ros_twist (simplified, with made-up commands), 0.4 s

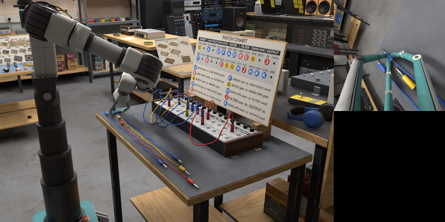R 337 218 12, -10 68 -73, 10 -72 -69, 12, tips 0 -13 199, 12 4 198, -11 3 199. Base. Camera -19 -1448 607, 34 88 -34, 93 -37 -2

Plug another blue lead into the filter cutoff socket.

twist: {linear: {x: 0.001, y: 0.000, z: 0.021}, angular: {x: 0.00, y: 0.00, z: 0.00}}
gripper: {position: 0.000}
thumb: {thumb_x: 0.000, thumb_y: 0.008, thumb_z: -0.001}
index: {index_x: -0.007, index_y: -0.004, index_z: -0.002}
middle: {middle_x: 0.012, middle_y: -0.007, middle_z: -0.004}
cmd_vel: {linear: {x: 0.000, y: 0.000}, angular: {z: 0.000}}
